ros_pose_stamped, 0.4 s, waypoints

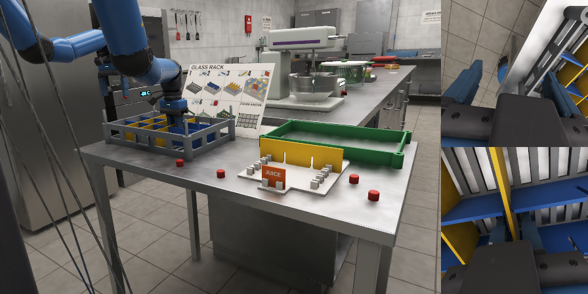R 516 -116 41, 0 0 -100, -26 -97 0, 24. L 600 199 172, 0 0 -100, 0 -100 0, 94. Base. Camera -433 -648 327, 89 34 -31, 34 -94 -5
right_pose: {position: {x: 0.5158, y: -0.1155, z: 0.0409}, orientation: {x: 0.992, y: -0.129, z: 0.000, w: 0.001}}
right_gripper: {position: 0.0238}
left_pose: {position: {x: 0.5997, y: 0.1992, z: 0.1715}, orientation: {x: 1.000, y: 0.000, z: 0.000, w: 0.001}}
left_gripper: {position: 0.0940}
base: {forward: 0.0000, left: 0.0000, turn_left: 0.000}

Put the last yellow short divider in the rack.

right_pose: {position: {x: 0.5155, y: -0.1173, z: 0.0890}, orientation: {x: 0.992, y: -0.129, z: 0.001, w: 0.002}}
base: {forward: 0.0001, left: 0.0001, turn_left: 0.000}
